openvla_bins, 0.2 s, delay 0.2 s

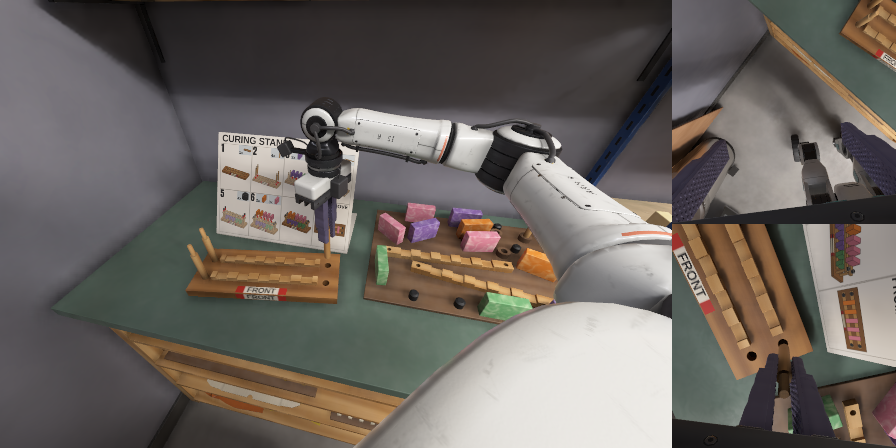R -22 24 594, 0 77 64, 56 -53 64, 15. L -415 21 175, 0 77 64, 81 -38 45, 128. Base. Head -36 40. Camera 533, 0 -77 -64

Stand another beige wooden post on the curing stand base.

128 129 129 128 128 128 0 128 128 128 128 128 128 255 128 128 128 128 128
